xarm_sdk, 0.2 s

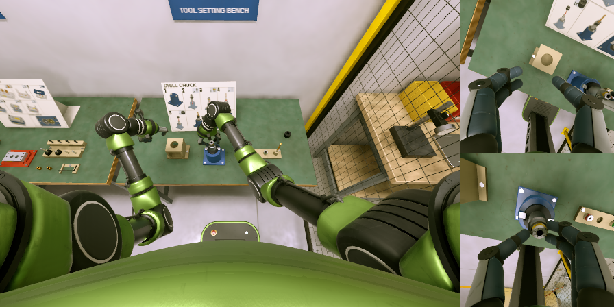R 547 101 1028, 2 -6 -100, 33 -94 6, 24, tips 0 -20 144, 12 23 147, -12 19 146. L 522 340 1136, 32 11 -94, 34 -94 1, 47, tips 0 33 146, 12 -31 146, -12 -31 147. Base. Head 0 63. Camera 97 2 1809, 45 0 -90, 0 -100 0
right.set_servo_cartesian([547.3, 100.9, 1027.6, 176.4, 0.2, 19.5])
right.set_gripper_position(164)
right.move_thumb(0.0, -20.3, 144.3)
right.move_index(11.5, 22.8, 146.5)
right.move_middle(-11.5, 19.4, 145.7)
left.set_servo_cartesian([522.4, 340.1, 1136.2, 179.6, -19.9, 19.7])
left.set_gripper_position(316)
left.move_thumb(0.0, 32.9, 145.5)
left.move_index(11.5, -31.3, 146.5)
left.move_middle(-11.5, -31.0, 146.6)
base.move(0.0, 0.0, 0.0)
head.move(0.0, 63.4)

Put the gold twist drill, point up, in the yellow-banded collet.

right.set_servo_cartesian([547.1, 101.0, 1028.0, 176.5, 0.2, 19.5])
right.set_gripper_position(182)
right.move_thumb(0.0, -21.8, 145.3)
right.move_index(11.5, 21.8, 146.5)
right.move_middle(-11.5, 20.9, 146.7)
left.set_servo_cartesian([522.2, 340.1, 1136.3, 179.6, -19.9, 19.7])
left.set_gripper_position(318)
left.move_index(11.5, -30.8, 146.4)
left.move_middle(-11.5, -31.6, 146.5)
base.move(0.2, 0.0, 0.0)
